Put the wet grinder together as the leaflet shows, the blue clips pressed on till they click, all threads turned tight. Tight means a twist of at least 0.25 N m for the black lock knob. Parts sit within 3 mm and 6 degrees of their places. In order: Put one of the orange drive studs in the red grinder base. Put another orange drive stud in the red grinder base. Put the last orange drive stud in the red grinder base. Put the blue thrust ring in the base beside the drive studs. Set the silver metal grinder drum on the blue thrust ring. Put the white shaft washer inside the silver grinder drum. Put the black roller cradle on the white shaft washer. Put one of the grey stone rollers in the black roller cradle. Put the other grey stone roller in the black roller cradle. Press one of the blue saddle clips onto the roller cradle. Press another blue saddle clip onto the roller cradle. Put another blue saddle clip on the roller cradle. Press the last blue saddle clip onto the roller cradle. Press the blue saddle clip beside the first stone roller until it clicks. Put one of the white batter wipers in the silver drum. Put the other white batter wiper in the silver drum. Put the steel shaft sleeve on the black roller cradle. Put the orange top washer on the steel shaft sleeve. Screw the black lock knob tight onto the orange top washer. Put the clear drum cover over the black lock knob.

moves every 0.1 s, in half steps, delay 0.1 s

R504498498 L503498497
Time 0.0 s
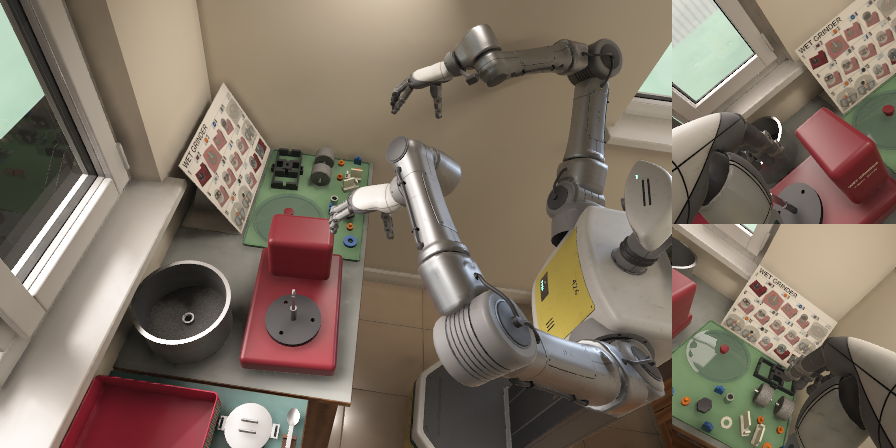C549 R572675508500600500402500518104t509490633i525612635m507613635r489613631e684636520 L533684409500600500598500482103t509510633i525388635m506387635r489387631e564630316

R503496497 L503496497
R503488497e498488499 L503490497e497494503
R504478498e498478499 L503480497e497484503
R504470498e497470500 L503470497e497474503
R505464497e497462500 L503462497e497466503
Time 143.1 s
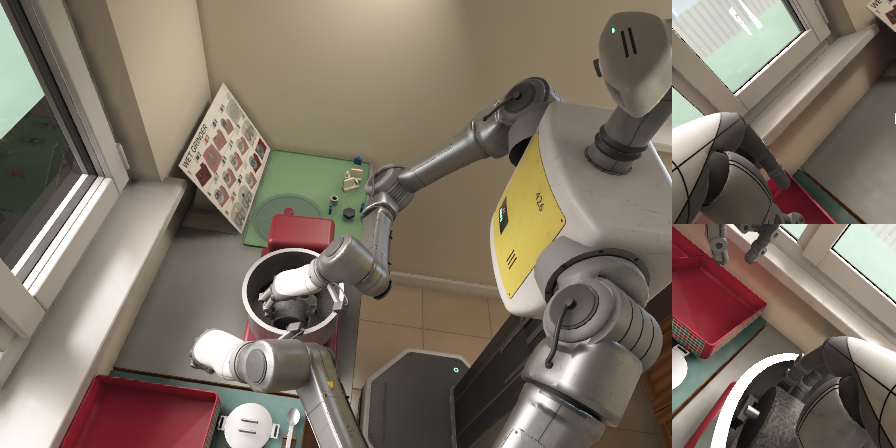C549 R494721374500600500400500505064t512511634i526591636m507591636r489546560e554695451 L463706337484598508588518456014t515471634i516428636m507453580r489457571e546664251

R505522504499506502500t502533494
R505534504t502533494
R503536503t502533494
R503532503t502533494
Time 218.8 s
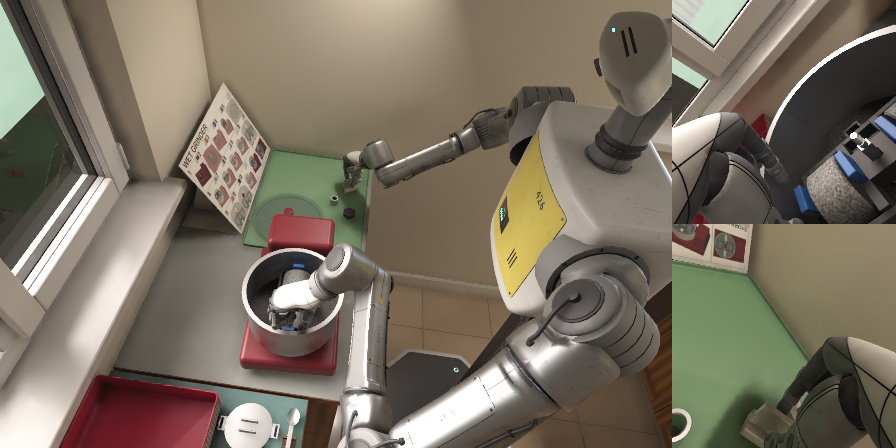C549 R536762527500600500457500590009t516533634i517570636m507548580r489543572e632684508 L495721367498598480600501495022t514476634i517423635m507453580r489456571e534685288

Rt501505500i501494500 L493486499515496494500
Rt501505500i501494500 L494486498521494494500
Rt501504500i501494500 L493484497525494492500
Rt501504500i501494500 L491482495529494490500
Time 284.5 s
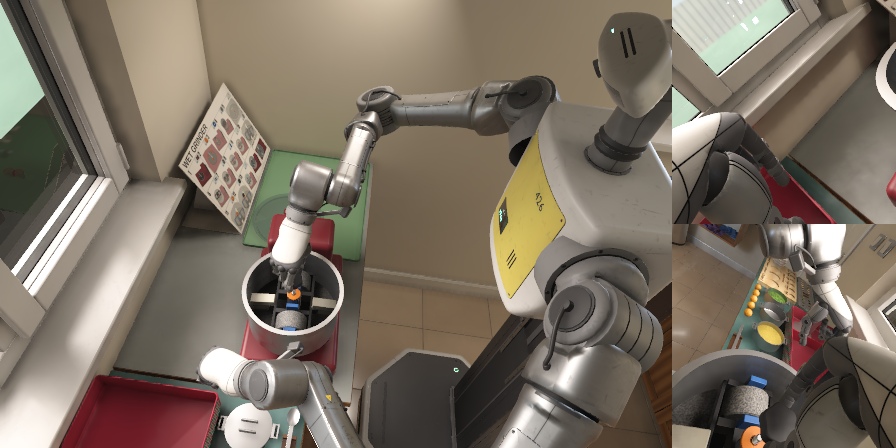C549 R496709388500600499462499407020t515526634i517575635m507548568r489546560e545664490 L463723337485599508588517456019t515474634i516424635m507454580r489456571e550672254

hold
R503502500497500503500
R503504500495498506500
R504510501494498508500
R503514503495498506500
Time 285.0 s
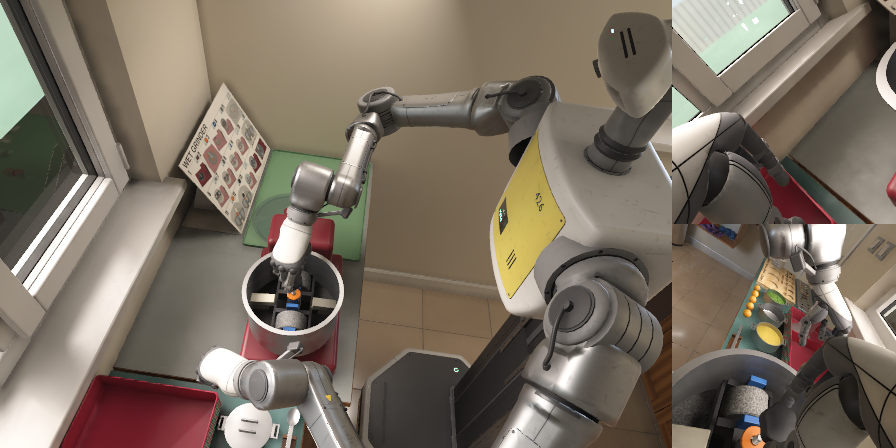C549 R496709388498600498463497407020t515526634i517575635m507548568r489546560e546665491 L463723337485599508588517456019t515474634i516424635m507454580r489456571e550672254

R503520503
R502522501
R502524501
R503522500500504500500
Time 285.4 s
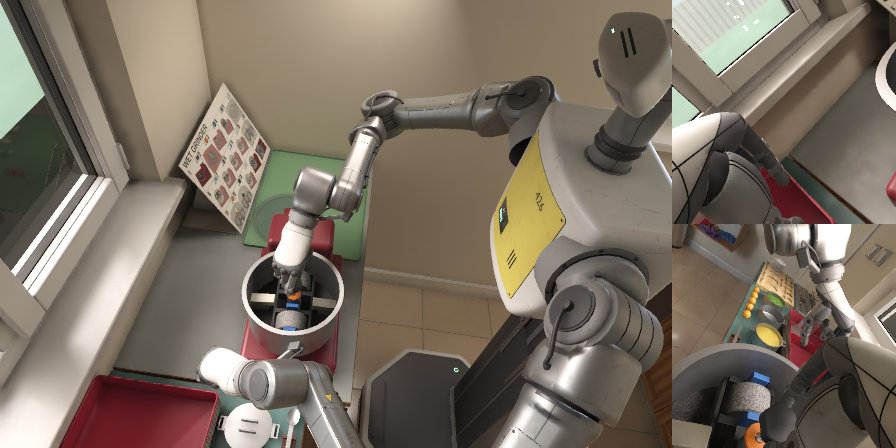C549 R496713388496600495464494407020t515526634i517575635m507548568r489546560e548668491 L463723337485599508588517456019t515474634i516424635m507454580r489456571e550672254

R503512500500520500500
R503504500499538502500
R503500500499560502500
R501500498499578502500
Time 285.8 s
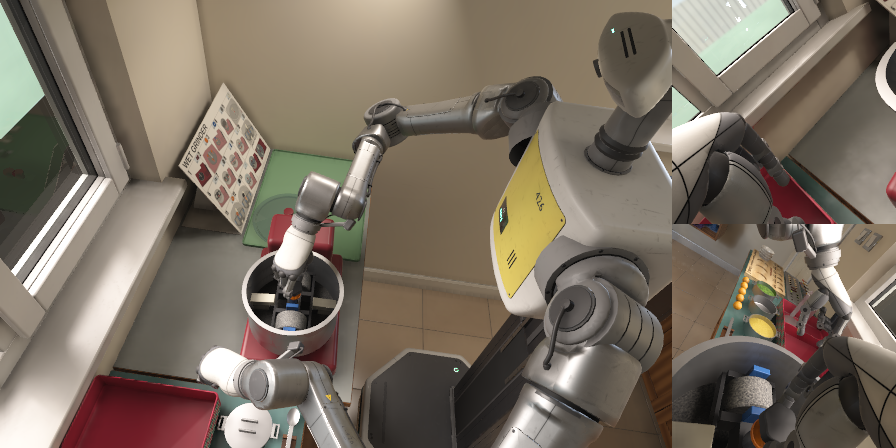C549 R496716388496600496452495413020t514526634i517575635m507548568r489546560e552674489 L463723337485599508588517456019t515474634i516424635m507454580r489456571e550672254

R501500498499588502500
R501500498500590503500
R500500497500588503500e520566405
R500500497500586503500
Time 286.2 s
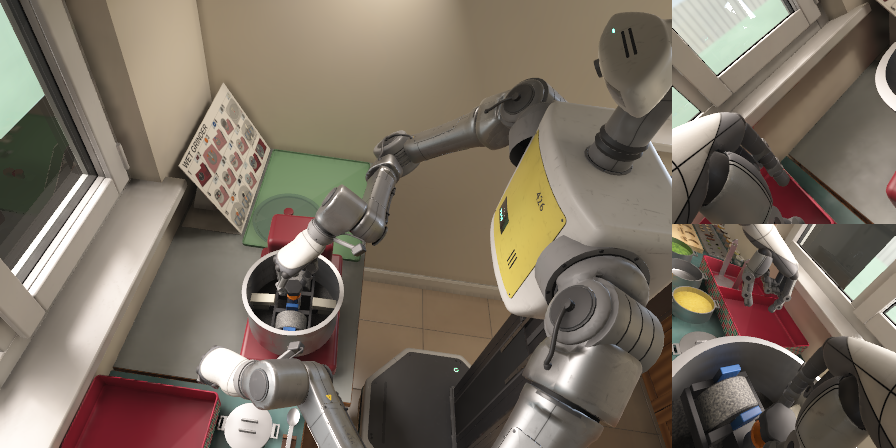C549 R496717388495600499411495454020t514526634i517575635m507548568r489546560e560691476 L463723337485598508588517456019t515474634i516424635m507454580r489456571e550672254

R501498498500574503500
R501498498500560503500
R501498498502534501500
R502498501502514501500
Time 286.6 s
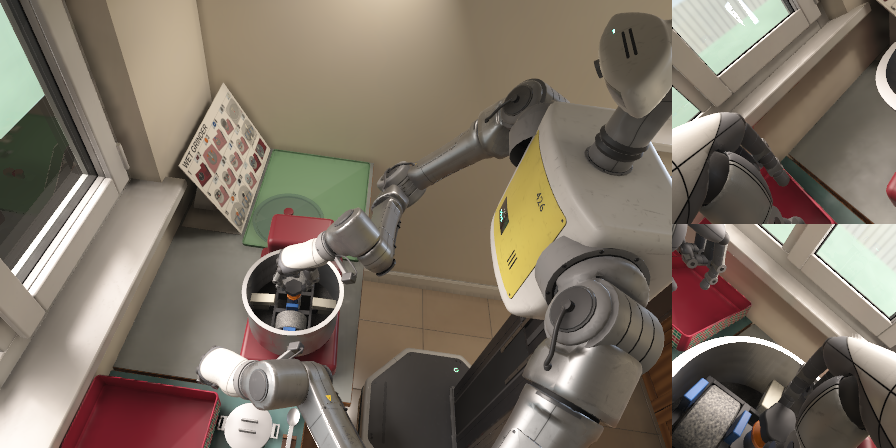C549 R496717388495600502400495505020t514525634i517575635m507548568r489546560e563700458 L463723337485599508588517456019t515474634i516424635m507454580r489456571e550672254

R502498501
hold
Rt503516496i501486496 Lt500502500i500498500
Rt501505499i500495499 Lt499506500i500495500
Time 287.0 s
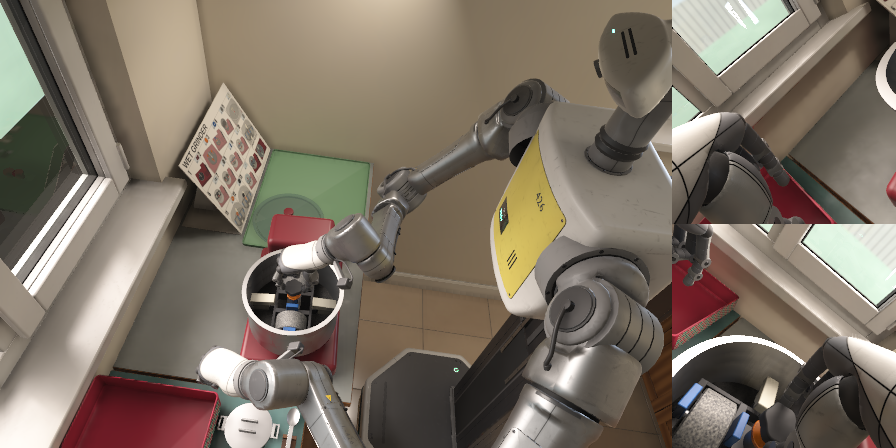C549 R496717388495600503401495511020t514526634i517575635m507548568r489546560e563701456 L463723337485599508588517456019t514474634i516424635m507454580r489456571e550672254

R500496500499498502500t500499500i500501500 Lt499509500i500492500
R502494501497492495500e492490514 Lt498510500i499490500
R504492501495484491500 Lt498511500i500489500
R517494488496480492500t500499500i501500500 Lt498511500i500489500
